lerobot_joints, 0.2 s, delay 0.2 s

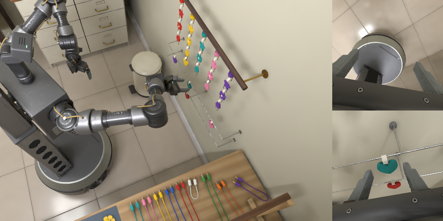R joints 104 46 -119 104 -52 -55 -20, 690 -406 819, 82 -34 -47, -38 -93 0, 60. L joints 114 10 -117 141 -57 -1 -122, 330 120 746, 0 0 -100, 39 -92 0, 110. Torso joints 529. Base. Camera -25 -883 2085, 36 30 -88, 70 -71 4
{"right_j1.pos": 104.0, "right_j2.pos": 45.8, "right_j3.pos": -118.7, "right_j4.pos": 103.6, "right_j5.pos": -52.1, "right_j6.pos": -55.1, "right_j7.pos": -20.2, "right_grip.pos": 55, "left_j1.pos": 114.5, "left_j2.pos": 9.7, "left_j3.pos": -117.1, "left_j4.pos": 140.8, "left_j5.pos": -57.3, "left_j6.pos": -0.8, "left_j7.pos": -122.1, "left_grip.pos": 100, "t1.pos": 528.6, "forward.pos": 0.0, "left.pos": 0.0, "turn_left.pos": 0.0}

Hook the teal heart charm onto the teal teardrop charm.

{"right_j1.pos": 103.0, "right_j2.pos": 45.6, "right_j3.pos": -119.0, "right_j4.pos": 103.0, "right_j5.pos": -50.2, "right_j6.pos": -55.5, "right_j7.pos": -21.3, "right_grip.pos": 55, "left_j1.pos": 114.4, "left_j2.pos": 9.7, "left_j3.pos": -117.2, "left_j4.pos": 140.8, "left_j5.pos": -57.3, "left_j6.pos": -0.9, "left_j7.pos": -122.1, "left_grip.pos": 100, "t1.pos": 528.7, "forward.pos": 0.0, "left.pos": 0.0, "turn_left.pos": 0.0}
